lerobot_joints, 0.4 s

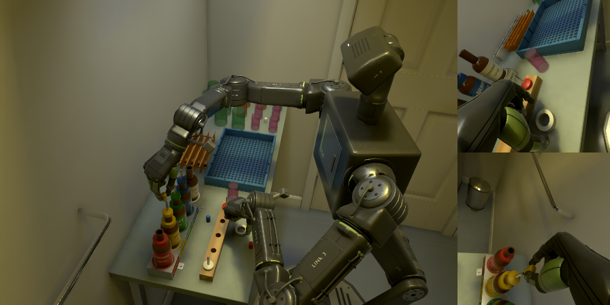R joints 86 16 -75 84 -111 67 -156, 553 59 254, 3 3 -100, 71 70 4, 1, tips 15 36 124, 15 61 126, 7 45 64, -10 42 57, -22 41 52. L joints 53 33 -83 125 37 -63 32, 329 -10 46, 0 1 -100, -50 86 1, 41, tips 15 -8 124, 15 -85 125, 6 -44 75, -10 -40 66, -21 -39 59. Torso joints 435. Base. Camera 410 800 1021, -3 -77 -64, -100 2 2
{"right_j1.pos": 86.2, "right_j2.pos": 15.6, "right_j3.pos": -74.6, "right_j4.pos": 83.8, "right_j5.pos": -110.9, "right_j6.pos": 67.3, "right_j7.pos": -156.0, "right_grip.pos": 1, "right_thumb_x.pos": 15.2, "right_thumb_y.pos": 36.2, "right_thumb_z.pos": 124.4, "right_index_x.pos": 15.4, "right_index_y.pos": 60.5, "right_index_z.pos": 125.9, "right_middle_x.pos": 6.8, "right_middle_y.pos": 44.6, "right_middle_z.pos": 64.4, "right_ring_x.pos": -10.5, "right_ring_y.pos": 42.1, "right_ring_z.pos": 57.3, "right_little_x.pos": -21.9, "right_little_y.pos": 41.5, "right_little_z.pos": 52.3, "left_j1.pos": 52.5, "left_j2.pos": 33.4, "left_j3.pos": -83.5, "left_j4.pos": 124.8, "left_j5.pos": 37.4, "left_j6.pos": -63.4, "left_j7.pos": 31.7, "left_grip.pos": 43, "left_thumb_x.pos": 15.0, "left_thumb_y.pos": -8.4, "left_thumb_z.pos": 124.2, "left_index_x.pos": 14.7, "left_index_y.pos": -84.5, "left_index_z.pos": 125.4, "left_middle_x.pos": 5.9, "left_middle_y.pos": -44.0, "left_middle_z.pos": 75.0, "left_ring_x.pos": -9.7, "left_ring_y.pos": -40.1, "left_ring_z.pos": 65.7, "left_little_x.pos": -21.4, "left_little_y.pos": -39.2, "left_little_z.pos": 59.1, "t1.pos": 435.1, "forward.pos": 0.0, "left.pos": 0.0, "turn_left.pos": 0.0}

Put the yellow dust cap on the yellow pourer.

{"right_j1.pos": 84.3, "right_j2.pos": 17.3, "right_j3.pos": -75.0, "right_j4.pos": 86.9, "right_j5.pos": -113.3, "right_j6.pos": 64.9, "right_j7.pos": -154.2, "right_grip.pos": 0, "right_thumb_x.pos": 15.8, "right_thumb_y.pos": 45.3, "right_thumb_z.pos": 121.9, "right_index_x.pos": 16.5, "right_index_y.pos": 51.7, "right_index_z.pos": 123.4, "right_middle_x.pos": 6.7, "right_middle_y.pos": 44.6, "right_middle_z.pos": 64.2, "right_ring_x.pos": -10.6, "right_ring_y.pos": 42.3, "right_ring_z.pos": 57.1, "right_little_x.pos": -21.5, "right_little_y.pos": 41.5, "right_little_z.pos": 52.3, "left_j1.pos": 52.5, "left_j2.pos": 33.3, "left_j3.pos": -83.5, "left_j4.pos": 124.8, "left_j5.pos": 37.4, "left_j6.pos": -63.4, "left_j7.pos": 31.6, "left_grip.pos": 42, "left_thumb_x.pos": 15.0, "left_thumb_y.pos": -8.3, "left_thumb_z.pos": 124.2, "left_index_x.pos": 14.7, "left_index_y.pos": -84.7, "left_index_z.pos": 125.4, "left_middle_x.pos": 5.9, "left_middle_y.pos": -43.9, "left_middle_z.pos": 75.4, "left_ring_x.pos": -9.7, "left_ring_y.pos": -39.4, "left_ring_z.pos": 65.7, "left_little_x.pos": -21.4, "left_little_y.pos": -39.2, "left_little_z.pos": 58.8, "t1.pos": 435.1, "forward.pos": 0.0, "left.pos": -0.1, "turn_left.pos": 0.0}
